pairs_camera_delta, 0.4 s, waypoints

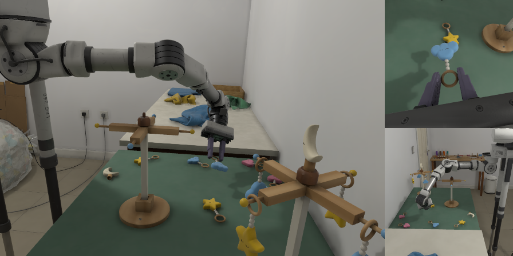R 80 98 904, -12 85 -51, -93 -28 -25, 31. Base. Camera 456, 5 -95 -30

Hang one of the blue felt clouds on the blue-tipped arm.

position x=-18 y=-31 z=-19 rotation rx=+3.7 ry=-21.6 rz=+14.2 grip=-30 | base forward=+0 left=+0 turn_left=+0.0
